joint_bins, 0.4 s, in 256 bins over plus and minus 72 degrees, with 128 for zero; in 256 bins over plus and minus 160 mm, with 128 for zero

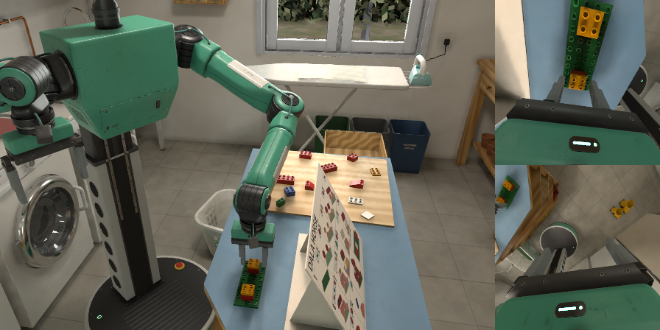R joints 124 74 -107 122 -74 98 -132, 445 -369 412, 0 0 -100, 0 -100 0, 110. L joints 66 17 -93 79 -111 77 10, 598 29 40, 0 0 -100, -82 -57 0, 49. Torso joints 780. Base. Camera 1193 -569 840, -62 60 -50, 71 71 -2

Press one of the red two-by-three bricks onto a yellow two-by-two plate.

128 128 128 128 128 128 128 255 129 144 127 150 127 130 134 113 128 128 128 128
